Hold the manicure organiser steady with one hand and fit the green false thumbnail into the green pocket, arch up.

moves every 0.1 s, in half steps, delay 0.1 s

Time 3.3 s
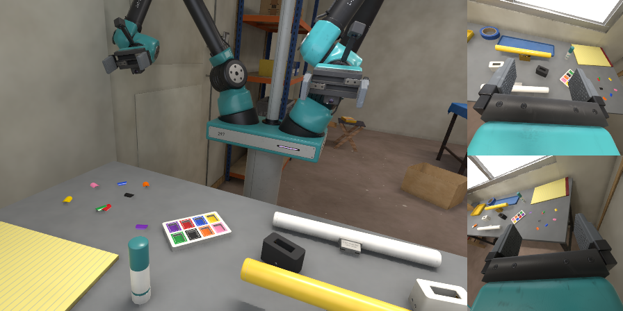C521 R422514453494524403402518510094 L548515379463525410407500538094

hold
R501504491501496502500 L495504498501500497500
R503512477503492503500 L489510494504502494500
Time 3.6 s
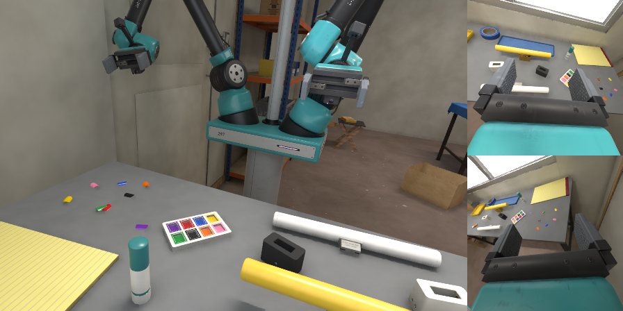C521 R422514453494524403402518510094 L548515379463525410407500538094

R508526451508484508500 L477520488508504488500
R514538429513476510494 L466530482511506480493
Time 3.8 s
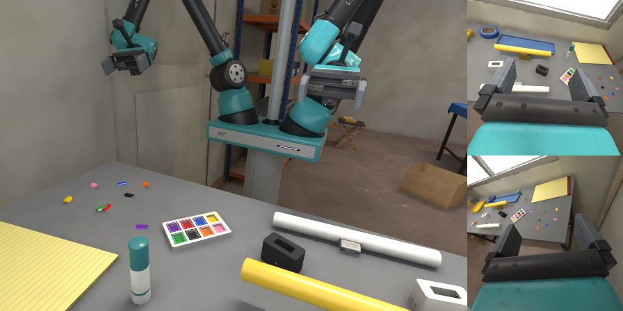C521 R423516450498525403402516506094 L546516378463528411408502539094

R514544416515470511500 L458540477512508477500
R516546413514468512488 L456542477515510479487
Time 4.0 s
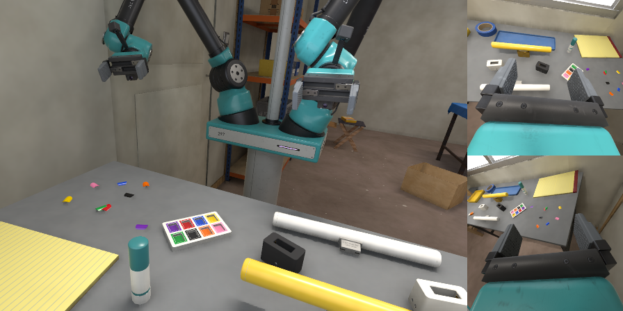C521 R424521441507531405401512497089 L542520375464534413409508541087

R515548411514468513500 L453544476517510480500
R516548413514470513492 L453544476516512480490
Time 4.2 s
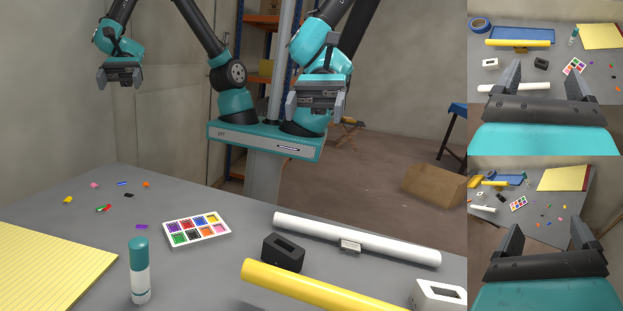C521 R426526432517536408401508485081 L537524373464542417412512545078

R516548413514470513500 L452548474516514482500
R516550413516470513493 L451550475517516484491
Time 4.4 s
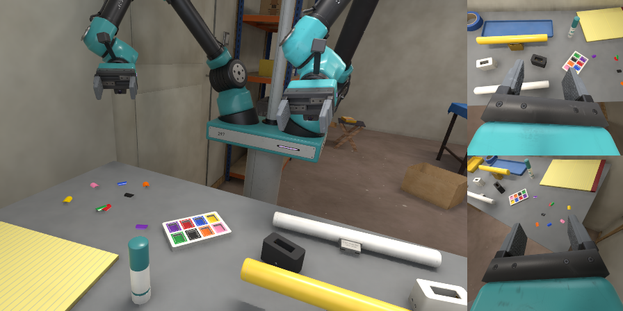C521 R427531422525542413403504474073 L532530370463550421415516550068

R516550415516470513500 L452550474518518486500
R517552417514470513493 L452552474519520488491
